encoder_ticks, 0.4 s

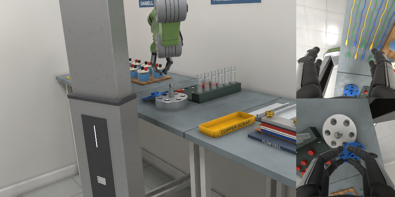R joints -41 -49 71 91 115 152 22, 276 -29 163, 0 -2 -100, -72 70 -1, 9, tips 19 -12 147, 18 12 146, -18 13 147, -18 -12 146. L joints 52 -14 76 51 119 149 -125, 338 527 202, 0 0 -100, 98 -21 0, 126, tips 18 74 147, 18 -74 147, -18 -74 147, -18 74 147. Torso joints 843. Base. Camera -1033 -928 508, 76 58 -29, 58 -81 -8
1577,1486,2858,3088,3362,3779,2294,9,19,-12,147,18,12,146,-18,13,147,-18,-12,146,2640,1887,2911,2632,3402,3743,623,126,18,74,147,18,-74,147,-18,-74,147,-18,74,147,843,0,0,2048

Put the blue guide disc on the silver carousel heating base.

1489,1628,2901,2841,3260,3841,2309,51,19,-34,147,18,34,146,-18,34,147,-18,-34,146,2640,1887,2911,2632,3402,3743,623,126,18,74,147,18,-74,147,-18,-74,147,-18,74,147,843,0,0,2048
